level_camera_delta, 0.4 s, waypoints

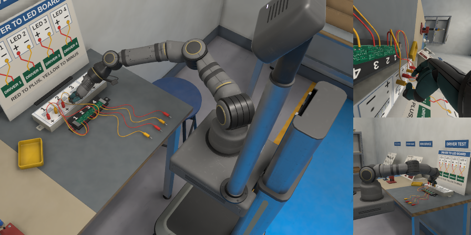R -328 1044 915, -70 69 18, -30 -6 -95, 10, tips 14 23 90, 14 56 92, 5 36 62. Base. Camera 1117, 6 78 62, 100 -7 0

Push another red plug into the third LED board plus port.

R605468480488512448501t500500500i500500500m500500499 B500500500
